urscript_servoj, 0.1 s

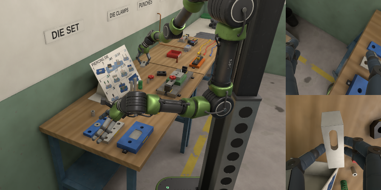R joints 72 37 38 40 -59 103, 325 -786 93, 0 0 -100, -98 21 1, 30, tips 0 -22 144, 12 25 146, -12 25 146. L joints 15 -9 114 50 -80 61, 540 232 230, 67 0 -74, 0 -100 0, 126, tips 0 75 145, 12 -74 147, -12 -74 147. Torso joints 829. Base. Camera 399 1057 869, -4 -86 -50, -100 3 3
servoj([1.2620, 0.6479, 0.6554, 0.7027, -1.0371, 1.8019]) # right
rq_move(195) # right
set_thumb([0.000, -0.022, 0.144]) # right
set_index([0.012, 0.025, 0.146]) # right
set_middle([-0.012, 0.025, 0.146]) # right
servoj([0.2649, -0.1575, 1.9880, 0.8743, -1.3973, 1.0703]) # left
rq_move(0) # left
set_thumb([0.000, 0.075, 0.145]) # left
set_index([0.012, -0.074, 0.147]) # left
set_middle([-0.012, -0.074, 0.147]) # left
set_torso([0.829])
set_base([0.000, 0.000, 0.0000])

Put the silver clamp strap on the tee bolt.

servoj([1.2966, 0.6670, 0.6559, 0.7093, -1.2553, 1.5373]) # right
rq_move(225) # right
set_thumb([0.000, 0.003, 0.132]) # right
set_index([0.012, 0.001, 0.138]) # right
set_middle([-0.012, 0.000, 0.138]) # right
servoj([0.2662, -0.1580, 1.9886, 0.8752, -1.3981, 1.0694]) # left
set_base([0.000, 0.000, 0.0003])
